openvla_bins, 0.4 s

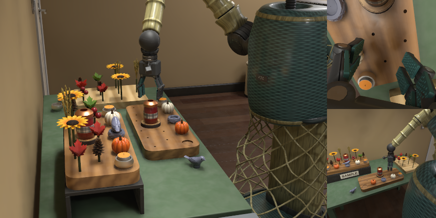R -56 -64 1904, 1 93 36, -94 -12 33, 71. Camera 746, 0 -94 -35

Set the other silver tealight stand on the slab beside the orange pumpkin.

50 124 120 129 145 136 161
